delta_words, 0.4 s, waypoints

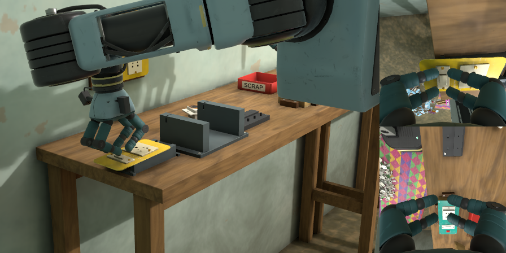R 265 291 1483, 0 100 0, -79 0 62, 14, tips 19 -15 109, 19 15 109, -19 15 109, -19 -15 110. L -139 402 1059, 11 99 -5, 68 -4 73, 12, tips 19 15 109, 19 -14 109, -19 -14 109, -19 14 109. Base. Camera 434, 0 31 95, 100 0 0

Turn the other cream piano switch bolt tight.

R right 0 tipaway 0 close 1t500500500i500500500m500500500r500500500 L right 4 up 1 away 18 tipnear 5 ccw 58 tipright 1 open 1t500500500i500500500m500500500r500500500 B500500500
